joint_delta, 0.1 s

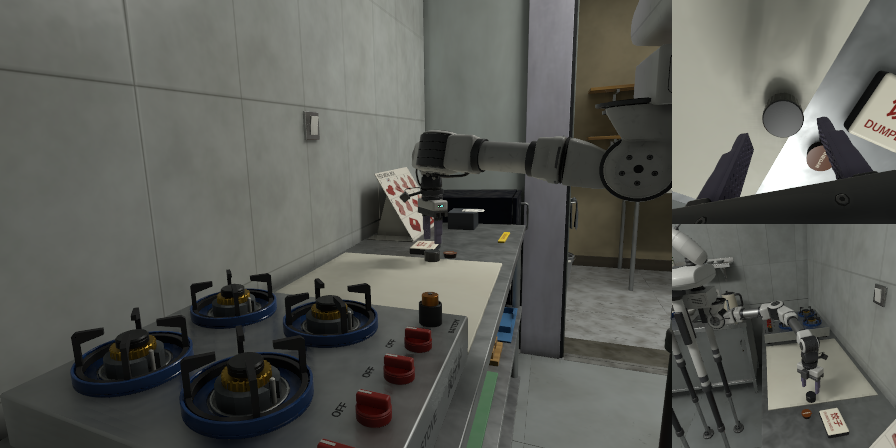R joints 8 97 101 72 81 81 -119, 693 -432 81, 0 -1 -100, 64 -77 1, 63. Torso joints 685. Base. Camera 372 864 372, 44 -88 -18, -90 -44 -5

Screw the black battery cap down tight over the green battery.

R501493505498505493501500 B500500500
